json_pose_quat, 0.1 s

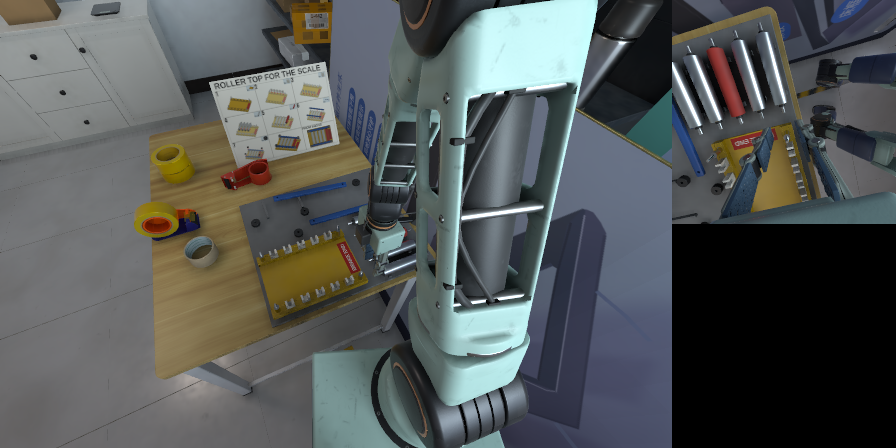R 336 16 103, 1 -1 -100, -94 -34 0, 40. Camera -6 131 734, 59 -3 -80, -6 -100 0
{"arm": {"position": [0.336, 0.016, 0.103], "rotation": [0.003, 0.817, -0.576, 0.006], "gripper": 0.040}}

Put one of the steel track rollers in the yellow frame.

{"arm": {"position": [0.351, -0.038, 0.103], "rotation": [0.004, 0.817, -0.577, 0.005]}}
